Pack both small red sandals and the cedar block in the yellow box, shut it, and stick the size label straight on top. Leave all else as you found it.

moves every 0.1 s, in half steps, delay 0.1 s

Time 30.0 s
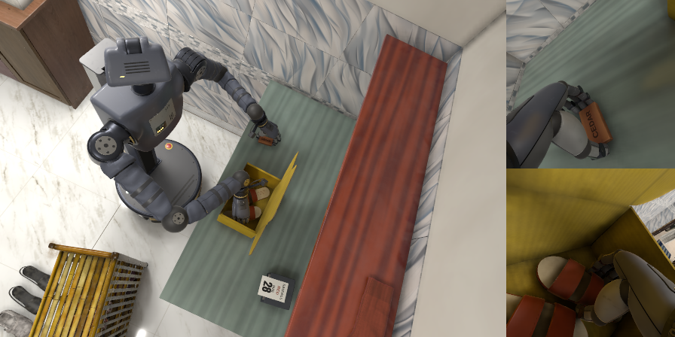C566 R556842328502600500517499401052t515515624i521583625m504581625r488578621l472580609e486778307 L586843423500600500404500527070t516498625i521413626m504413625r487416622l472418609e521815496

R500500500t500505500i500497500m500498500r500499500 L500490500t501475499i500512500m500507500r500503500
Rt500499500i500501500m500501500r500501500l500501500 L501480497
R500498500t500498500i500502500m500502500r500503500l500503500 L497464488500502500500t500477498i500513499m500508499l500501500
R500496500t500498500i500503500m500503500r500504500l500504500 L491450475500506500500r501504499
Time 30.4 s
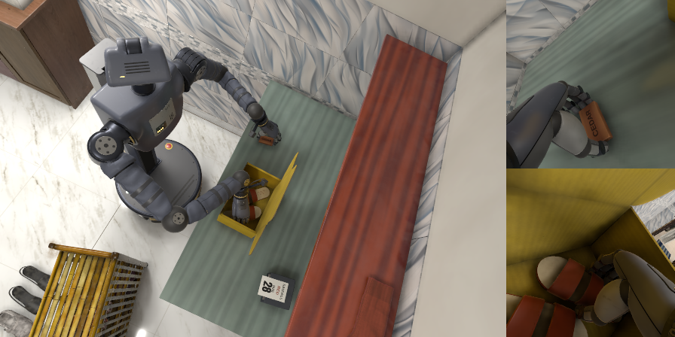C566 R556842328502600500517499401056t515512624i521585625m504583625r488578621l472581609e486778307 L586840422500600500404500527066t516494625i521413626m504414625r487415622l472416609e523814495

R500486500t500497500i500504500m500504500r500505500l500504500 L483440457500510500500
R500474500t500488500i500510500m500511500r500513500l501509499 L478434440500514500500r501504500
R499454498t500489500i500508500m500509500 L474432426500518500500
R497436499t500493500i500503500m500504500e503464488 L471432419500520500500
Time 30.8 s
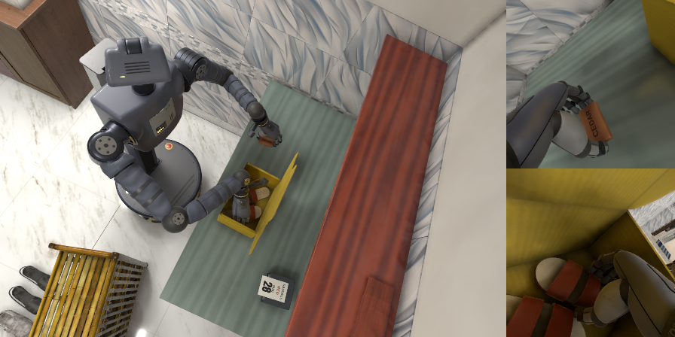C566 R556838328502600500517499401072t515505625i521593625m504591625r488588621l473590609e486776306 L583827412500600500406500535066t516495625i521414625m504414625r487416622l472417609e533814485

R498416501i500498500r500504500l500503499e505454487 L468432413500520500500
R497402499m500499500r500501500e507436486 L469436411498520501500
R492398492502498499500e498414477 L473442409501522502500
R489400485505496498500e486394469 L474448407501524502500
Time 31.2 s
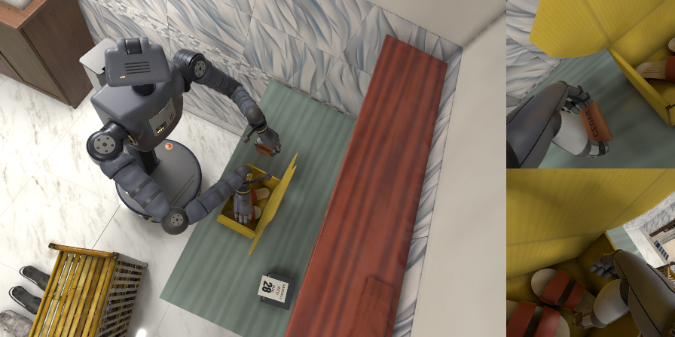C566 R556819328502600500517499401077t515501625i521592625m504592625r487593621l473594608e487762302 L576813393500600500413500549066t516495625i521414625m504414625r487416622l472417609e544812465

R481410467512492493500 L474454402500524500500
R474422450517488488500 L474460398500524500500
R466434434520482485500e406458430 L474472396500524500500
R465442426521476482500e388472429 L474486396500526500500
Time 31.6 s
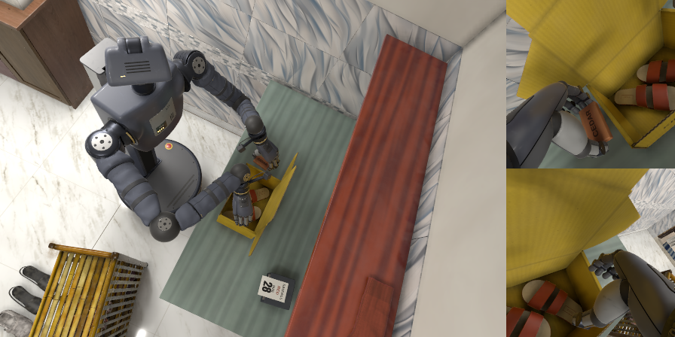C566 R551801320509599509524507403077t515501625i521592625m504592625r487593621l473594607e473749290 L571803372500600501423499564066t516495625i521414625m504414625r487416622l472417609e550808444

R463446427517472479500e378502436 L472504397500524500500
R460450428515470480500 L473516398498524501500
R461450427513470481500 L474522407496522500500e503482457
R464450428513472481500 L477522418496518500500e517470473
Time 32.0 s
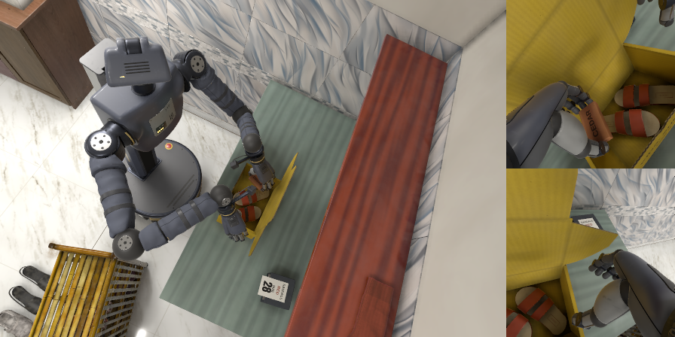C566 R544789305520595525546514412077t515501625i521592625m504592625r487593621l473594607e447749278 L565805349500600502437498577066t516495625i521414625m504414625r487416622l472417609e550804430

R467454436513474481500 L482518440498514501500e518470481
R471460443514476483500 L489512461498510501500t499477498e507484486
R479470457512482488500 L496506482e499496494
R488480473508488492500 L498502496
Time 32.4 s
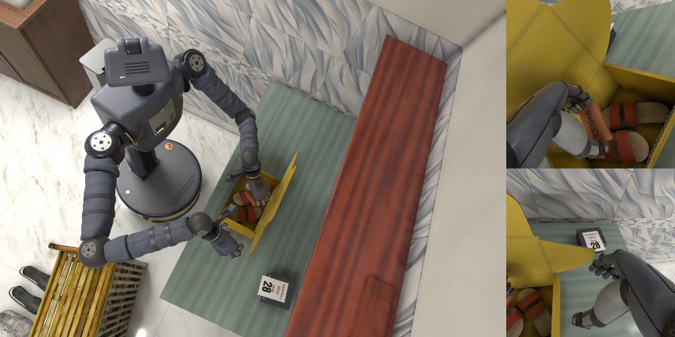C566 R537779292526589539563515424077t515501625i521592625m504592625r487593621l473594607e430750276 L561808337500600501444499583066t516495625i521414625m504414625r487416622l472417609e552799427

R495492489
R499498498
hold
R500500500
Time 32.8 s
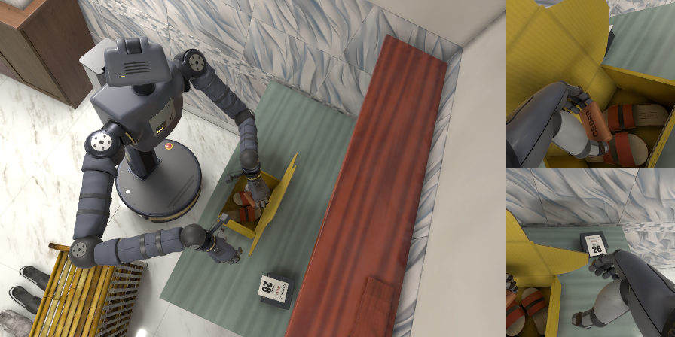C566 R536777289526587541566515426077t515501625i521592625m504592625r487593621l473594607e428750276 L561808337500600500444500583066t516495625i521414625m504414625r487416622l472417609e552800427

L500504500
L503522501
L503548503
L503574503
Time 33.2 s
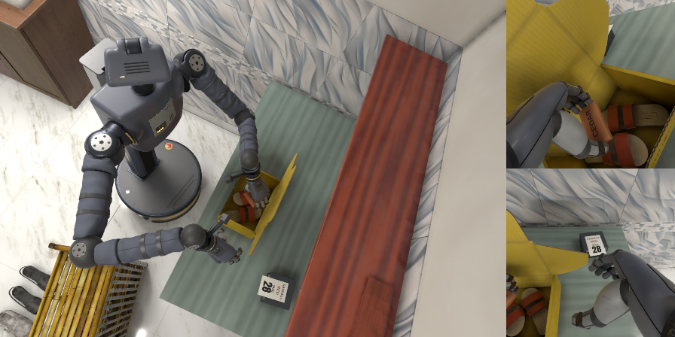C566 R536777289526587541566515426077t515501625i521592625m504592625r487593621l473594607e428750276 L561811337500600500444500583066t516495625i521414625m504414625r487416622l472417609e551802429

L503588501
L500584500
L500566500
L500544500
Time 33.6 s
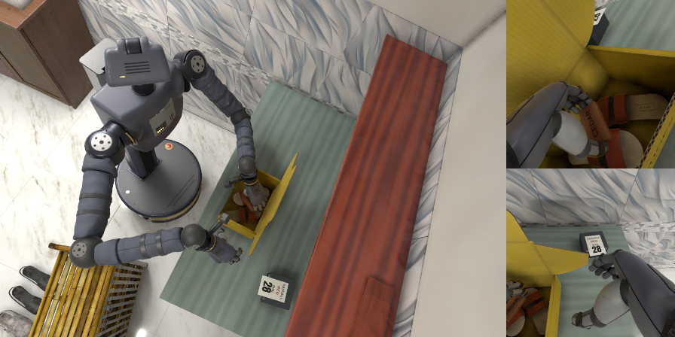C566 R536778289526587541566515426077t515501625i521592625m504592625r487593621l473594607e428750276 L562829337500600501444499583066t516495625i521414625m504414625r487416622l472417609e546809434

L499528503
L501512502
L500504500
hold
